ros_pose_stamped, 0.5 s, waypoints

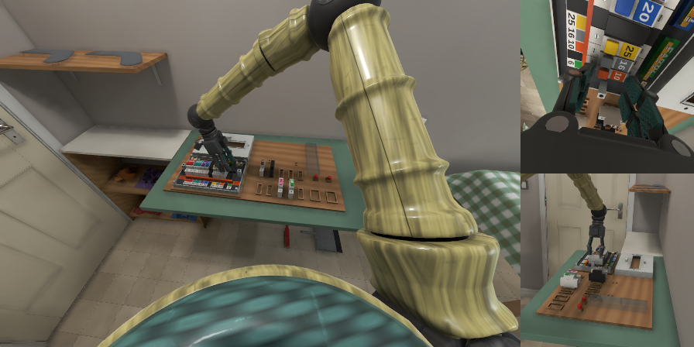R 716 12 103, -9 -26 -96, 94 -35 1, 52. Base. Head -12 46. Camera 129 -17 628, 68 -14 -72, -21 -98 0
pose: {position: {x: 0.7161, y: 0.0118, z: 0.1028}, orientation: {x: 0.813, y: 0.564, z: -0.114, w: 0.084}}
gripper: {position: 0.0522}
base: {forward: 0.0000, left: 0.0000, turn_left: 0.000}
head: {pan: -0.209, tilt: 0.802}

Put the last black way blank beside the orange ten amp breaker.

pose: {position: {x: 0.7097, y: -0.0468, z: 0.1253}, orientation: {x: 0.813, y: 0.565, z: -0.115, w: 0.083}}
base: {forward: 0.0001, left: 0.0000, turn_left: 0.000}
